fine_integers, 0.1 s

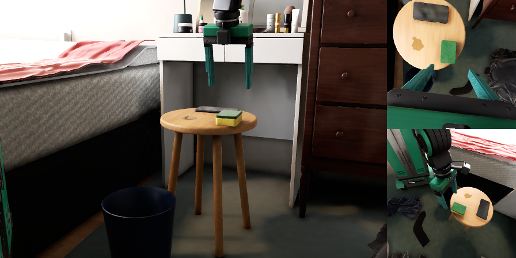R 945 278 577, 15 16 -98, 68 -73 -1, 100. Camera 417 -687 711, 38 89 -24, 92 -39 0
94479,27793,57715,-28230,-11133,-3103,10000

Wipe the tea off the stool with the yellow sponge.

96026,30116,55867,-27697,-12085,-3598,10000
